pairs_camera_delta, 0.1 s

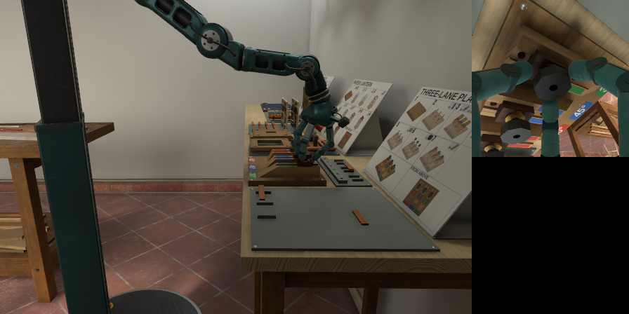R 203 -9 943, -25 93 25, -97 -23 -9, 43, tips 0 -28 151, 25 14 151, -27 16 153. Base. Camera 321, -1 -96 -26

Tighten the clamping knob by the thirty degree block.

position x=+0 y=+0 z=+0 rotation rx=-0.1 ry=+0.0 rz=+0.1 grip=+8 thumb thumb_x=+0 thumb_y=-3 thumb_z=+0 index index_x=+5 index_y=+3 index_z=+1 middle middle_x=-2 middle_y=+1 middle_z=+0 | base forward=+0 left=+0 turn_left=+0.0
